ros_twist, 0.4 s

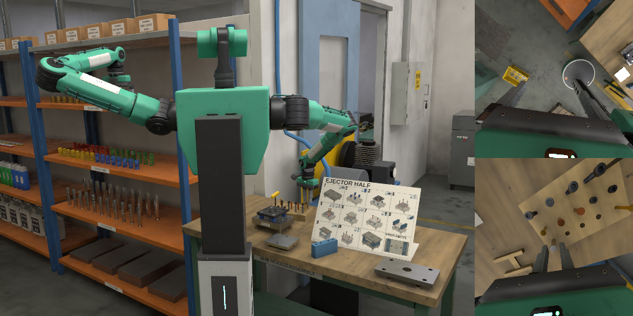R 645 -336 80, 0 0 -100, 68 74 0, 23. L 301 504 642, 0 0 -100, 0 -100 0, 110. Base. Camera -1424 -196 773, 97 11 -22, 10 -99 -4

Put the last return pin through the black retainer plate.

right_twist: {linear: {x: 0.001, y: 0.002, z: -0.002}, angular: {x: 0.00, y: 0.00, z: 0.00}}
right_gripper: {position: 0.000}
left_twist: {linear: {x: 0.000, y: 0.000, z: 0.000}, angular: {x: 0.00, y: 0.00, z: 0.00}}
left_gripper: {position: 0.110}
cmd_vel: {linear: {x: 0.000, y: 0.000}, angular: {z: 0.000}}
